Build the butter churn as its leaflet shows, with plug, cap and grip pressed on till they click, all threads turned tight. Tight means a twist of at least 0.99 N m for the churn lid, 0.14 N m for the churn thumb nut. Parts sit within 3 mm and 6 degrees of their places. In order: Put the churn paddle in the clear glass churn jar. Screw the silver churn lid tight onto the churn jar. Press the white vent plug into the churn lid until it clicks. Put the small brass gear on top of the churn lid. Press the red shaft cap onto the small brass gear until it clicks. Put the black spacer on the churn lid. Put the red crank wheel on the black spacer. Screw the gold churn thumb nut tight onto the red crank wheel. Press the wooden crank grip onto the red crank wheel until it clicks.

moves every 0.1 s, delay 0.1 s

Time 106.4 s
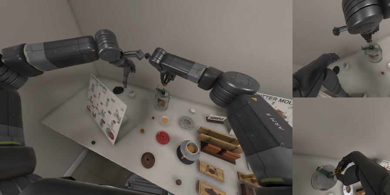C546 R527599383499600500576500565009t515532624i524555625m506557625r489542556l478542551e565553311 L474577361500600501481501402096t515522618i521384618m504384620r487384616l472386595e396534306 E507546

R501505499500501500500
R501505499
R500505499
R500505499501500499500
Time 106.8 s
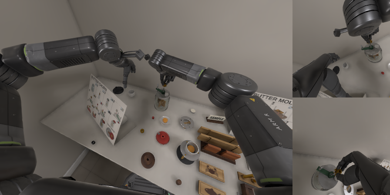C546 R527602383499600500577501564009t515532624i524555625m506557625r489542556l478542551e564555311 L474577361500600501481500402096t515522618i521384618m504384620r487384616l472386595e396534306 E507546

R501505499
R501505498
R501505498
R501505499
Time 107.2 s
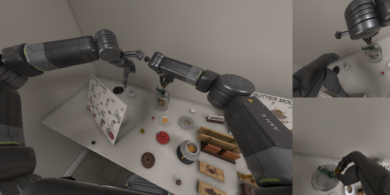C546 R527604383500600501577499564009t515532624i524555625m506557625r489542556l478542551e564556311 L474577361500600501481500402096t515522618i521384618m504384620r487384616l472386595e396534306 E507546

R501505499
R501505499
R501505499
R501505499
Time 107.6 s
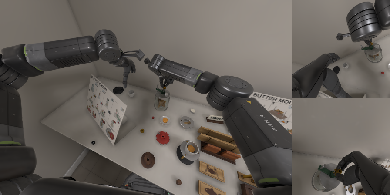C546 R527607383500600501577499564009t515532624i524555625m506557625r489542556l478542551e564557311 L474577361500600501481501402096t515522618i521384618m504384620r487384616l472386595e396534307 E507546

R500505498t500511497i499496499r500501500
R500505499t500509498i499497499m500493497
R501505499
R501505499
